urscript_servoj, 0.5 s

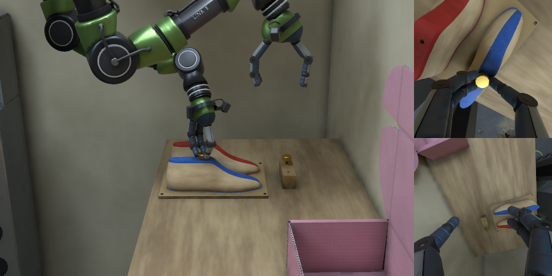R joints 7 9 113 -18 -86 -156, 543 -311 347, 0 0 -100, -81 58 0, 85, tips 0 -52 146, 12 51 147, -12 51 146. L joints -35 8 74 35 -60 117, 437 -91 110, 0 0 -100, 7 -100 0, 17, tips 0 19 145, 12 -16 146, -12 -16 146. Torso joints 842. Base. Camera -95 -1433 669, 35 87 -34, 92 -38 -2
servoj([0.1187, 0.1579, 1.9790, -0.3157, -1.5056, -2.7209]) # right
rq_move(82) # right
set_thumb([0.000, -0.052, 0.146]) # right
set_index([0.012, 0.051, 0.147]) # right
set_middle([-0.012, 0.051, 0.146]) # right
servoj([-0.6035, 0.1439, 1.2902, 0.6165, -1.0427, 2.0353]) # left
rq_move(220) # left
set_thumb([0.000, 0.019, 0.145]) # left
set_index([0.012, -0.016, 0.146]) # left
set_middle([-0.012, -0.016, 0.146]) # left
set_torso([0.842])
set_base([0.000, 0.000, 0.0000])

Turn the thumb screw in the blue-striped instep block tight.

rq_move(83) # right
servoj([-0.5683, 0.3081, 1.0658, 0.6958, -1.5103, 1.3407]) # left
rq_move(249) # left
set_thumb([0.000, 0.003, 0.139]) # left
set_index([0.012, -0.004, 0.142]) # left
set_middle([-0.012, -0.004, 0.142]) # left
set_base([0.000, 0.000, 0.0004])
